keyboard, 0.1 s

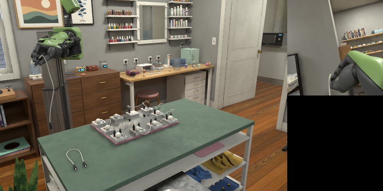R -426 127 916, -5 49 -87, -83 -50 -23, 0, tips 14 36 125, 16 58 126, 7 44 66, -10 42 58. Base. Camera 1415, -1 29 96, 100 2 0

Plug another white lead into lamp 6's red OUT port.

> a1 f1 w2 i2 j3
